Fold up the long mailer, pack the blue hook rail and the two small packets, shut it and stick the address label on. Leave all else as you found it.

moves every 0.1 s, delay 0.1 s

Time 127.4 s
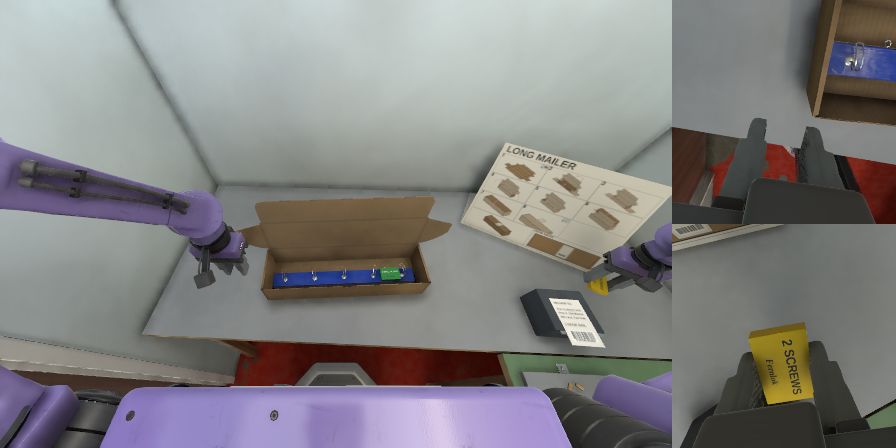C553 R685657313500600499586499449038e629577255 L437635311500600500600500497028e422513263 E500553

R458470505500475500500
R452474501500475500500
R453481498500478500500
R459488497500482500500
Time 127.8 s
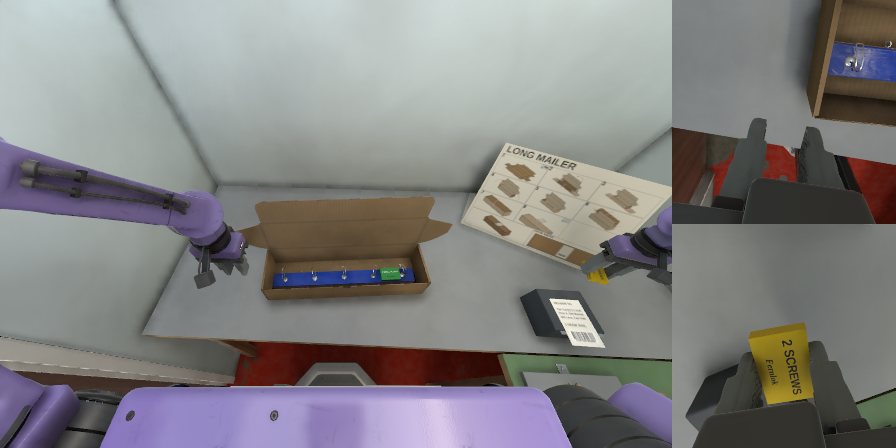C553 R672647316501600500597499475038e632581241 L437635311500600500600500497028e422513263 E500553

R472494498499488500500
hold
hold
R499501499500500501500
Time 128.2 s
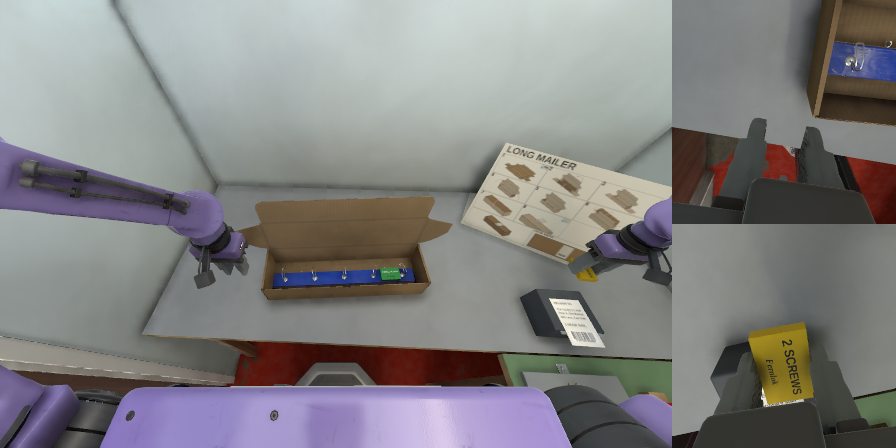C553 R663644315501600500599499488038e632585237 L438635311500600500600500497028e422513263 E500553

hold
hold
B500500501
B500500509
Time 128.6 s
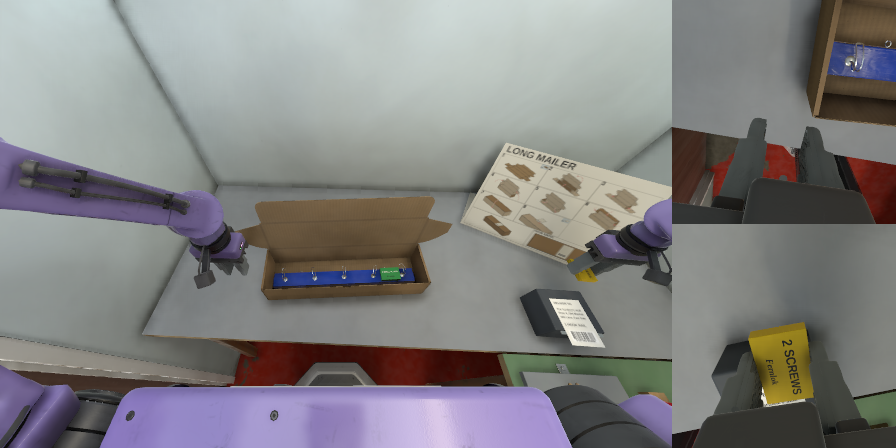C553 R663645315500600500599500488038e632585237 L437635311500600500600500497028e422513263 E500553

B500500524
R499499501 L499500500 B500500543
R498499502 B500500558
L497501500 B500500568
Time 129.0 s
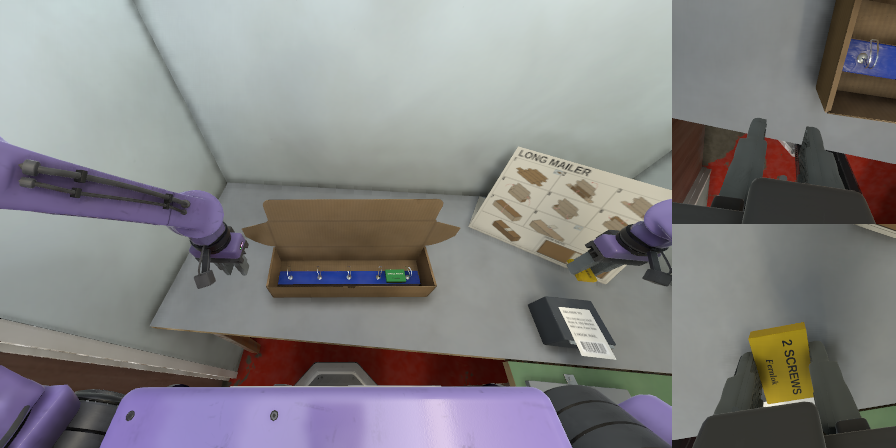C553 R663645315500600500599500488038e631585240 L437634311500600500600500497028e421513261 E500553

B500500573
R499499501 L499500499 B500500574
B499500569
R500500500 B499500559
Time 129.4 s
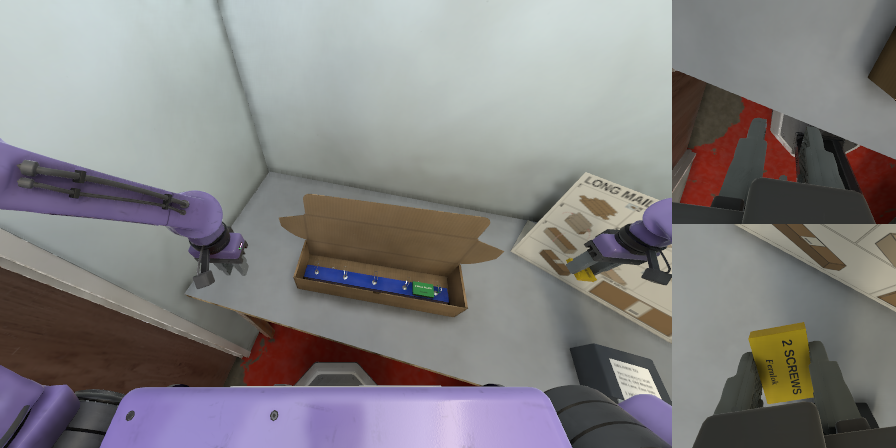C553 R663645315500600500599500488038e632585240 L437635311500600500600500497028e421513260 E500553

B499500545
R501500498 B500500528
L501500500 B497500511
R502500498 L502500501 B487500501
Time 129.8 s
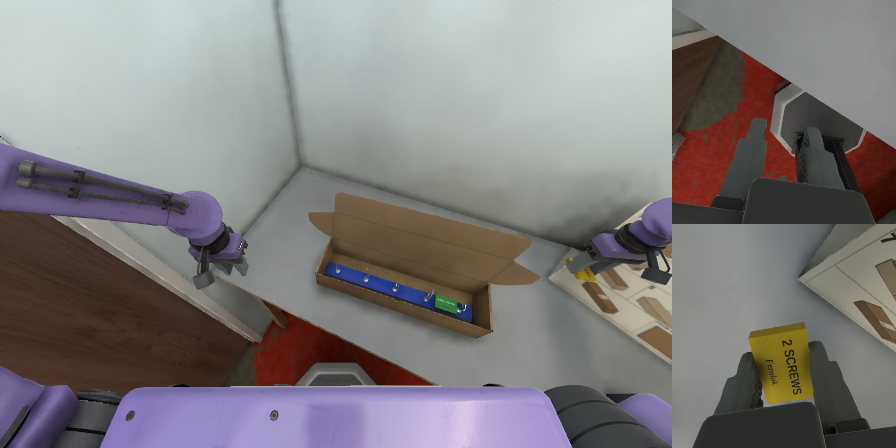C553 R663645315501600500599499488038e633585237 L437635311501600500600499497028e422513262 E500553

L502499500 B471500498
B455500501
B446500504
B444500504
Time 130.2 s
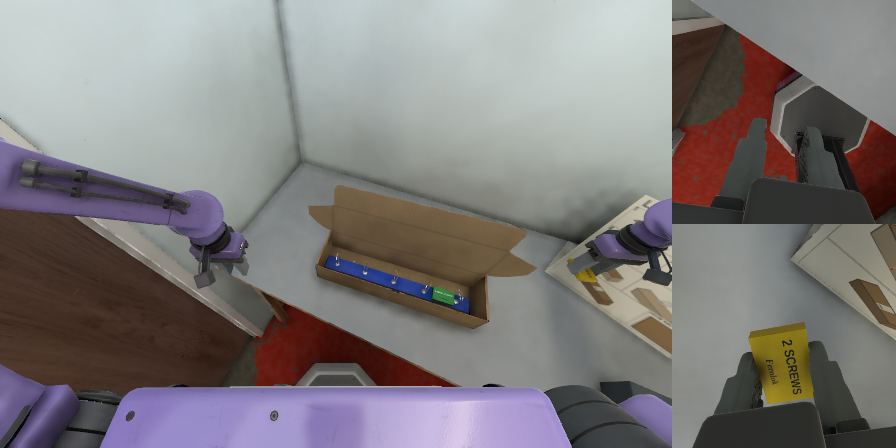C553 R663645314500600499599500488038e632585233 L437635311500600500600500497028e422513258 E500553

B450499504
B462499503
B480500502
B494500493
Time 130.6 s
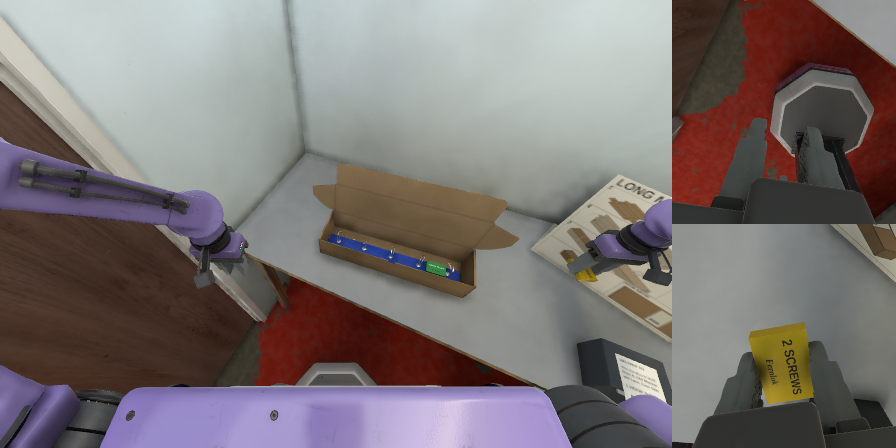C553 R663644315500600500599500488038e632585238 L437634312500600501600500497028e422513264 E500553

L500502504 B500500479
R500501502 B501500459
R502501497 B500500442
R503500494 L503498497 B500500432
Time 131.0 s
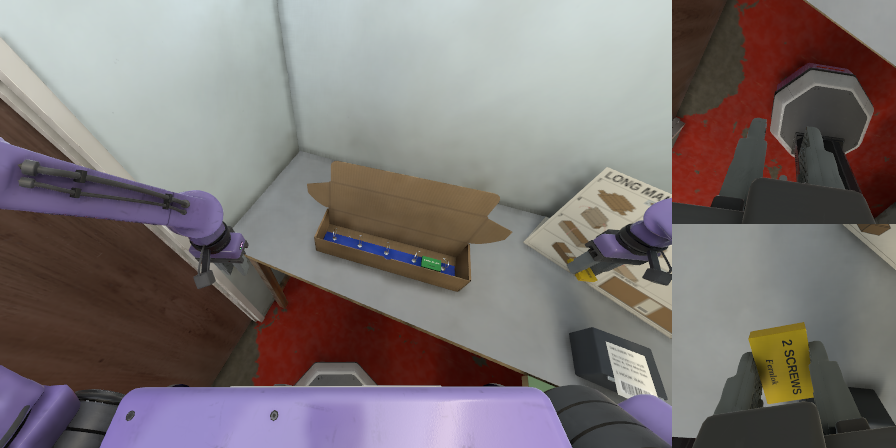C553 R663645314501600499599499488038e633585236 L438635311501600500600499497028e423513262 E500553

B500500427
B501500429
B501500436
B500500449
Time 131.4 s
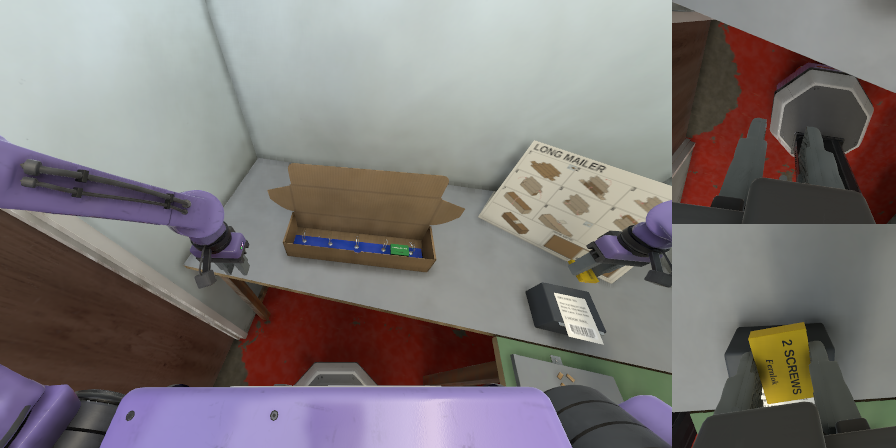C553 R663645314500600500599500488038e632586236 L438635311500600500600500497028e422513263 E500553

B500500466
R499499500 B500500484
R498499502 L498500499
hold
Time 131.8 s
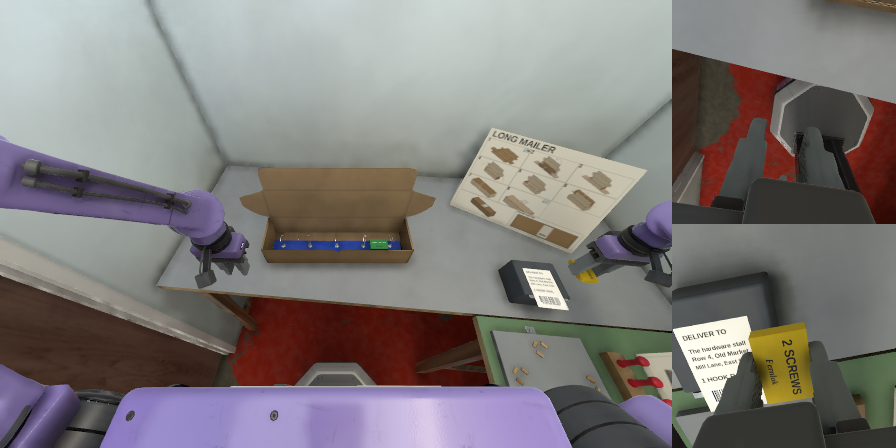C553 R663645314500600500599500488038e632585237 L438634311500600500600500497028e422513263 E500553

hold
hold
hold
R481495503500493500500 L498493510501511500517
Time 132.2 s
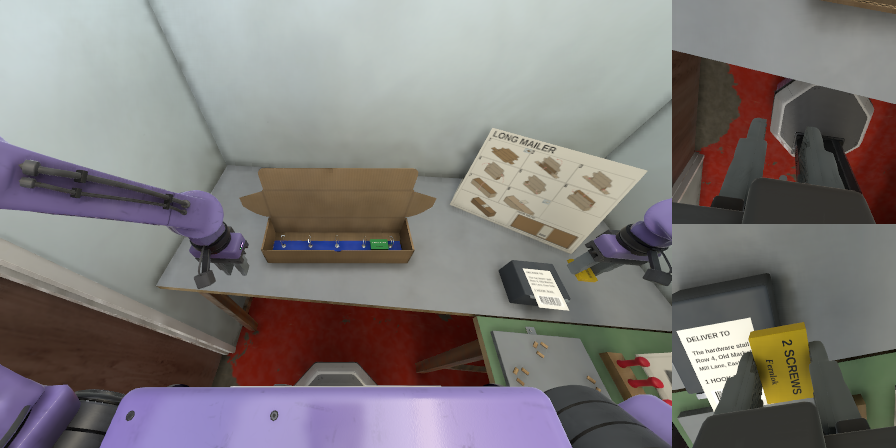C553 R663645315500600500599500488038e632585237 L437635311500600500600500497028e422513263 E500553

R459491508500485500500 L495486522501522499500
R437488512500476500500 L491481537501533498500
R428490513500473500500 L488482545501537498500
R423493512499472501500 L486483554502540498500
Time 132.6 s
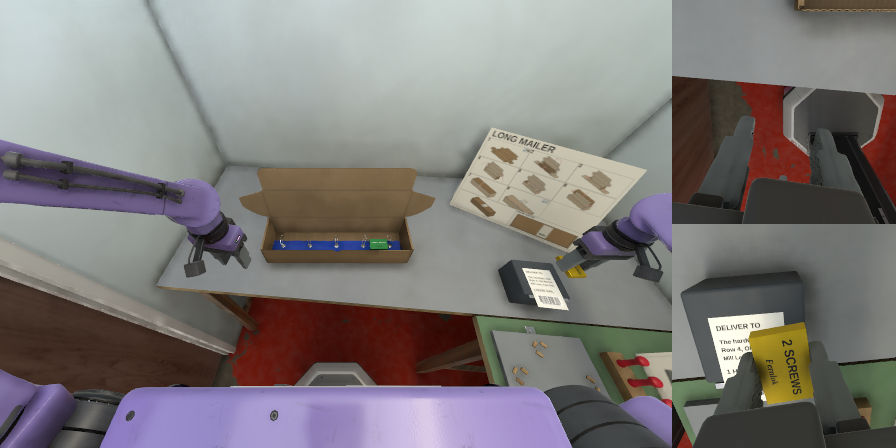C553 R649642317501600500600499507038e632587235 L436630319502600501596498471045e413516264 E500553

R423496513499474501500 L486485559502540499500
R423498512499475501500 L486486564502540498500
R423499513500477501500 L485489565502540498500
R422499512500478501500 L484492565503540498500
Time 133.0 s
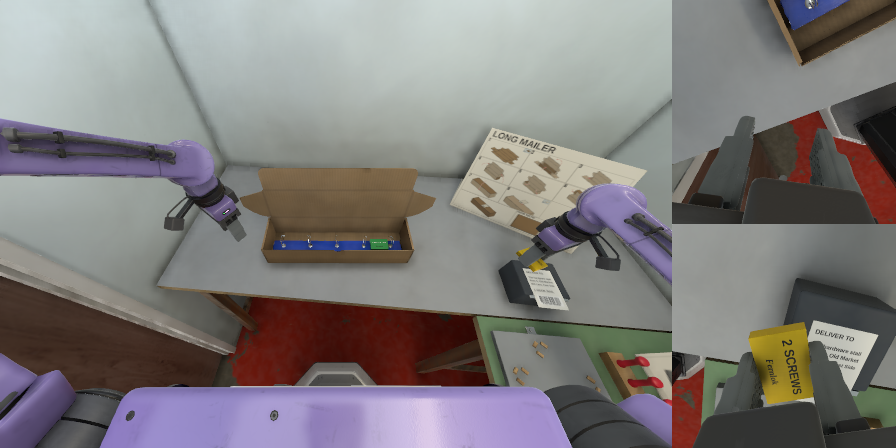C553 R623641322501600499593499537038e632582240 L431625340505600501571497429045e403527274 E500553

R422499512500479501500 L485494562503540498500
R422500512500479501500 L487497556503540498500
R423501513500479501500 L490500549503539498500
R423502513500480501500 L492505539503534499500
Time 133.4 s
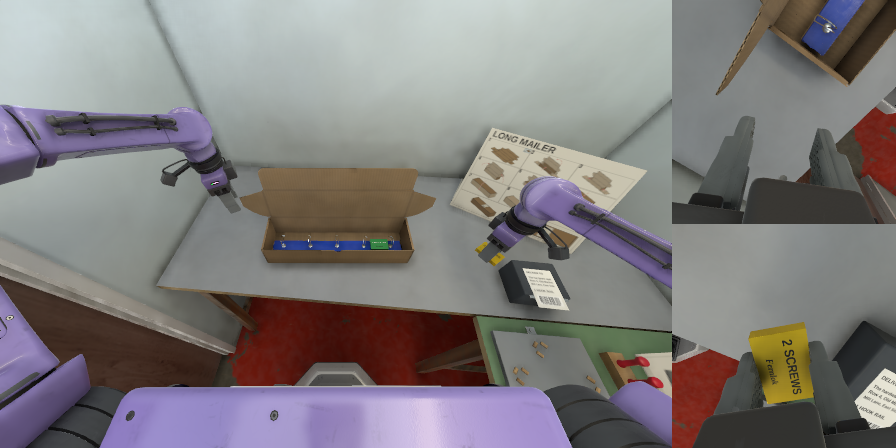C553 R596640326501600500581499559038e630570253 L426623360508600500529498404045e402539286 E500553

R422502513500480501500 L495507528502526499500
R422502513500480501500 L498506516502516500500
R422503514501479502500e463478554 L500502507
R422504515500479502500e458486554
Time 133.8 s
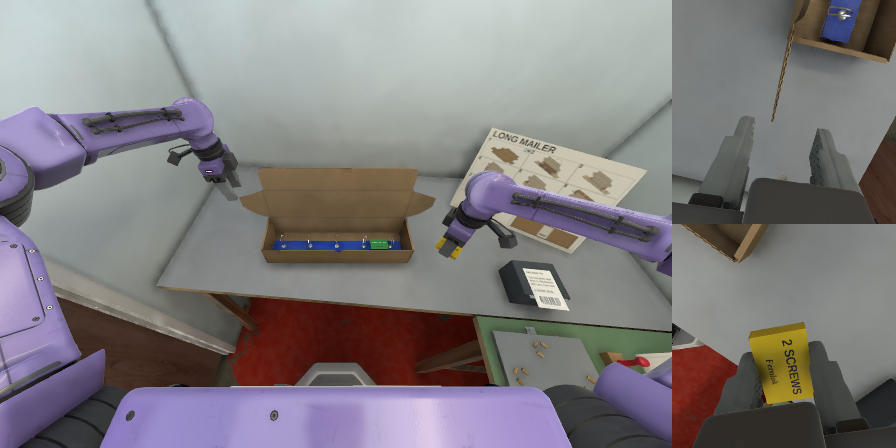C553 R567641331502600499562500579038e619559272 L424625370509600500499500400045e403546291 E500553

R423504515500478502500e454493552
R423505517500477501500e450497550
R423506518501476501500e446501546
R423507519501474501500e443508543
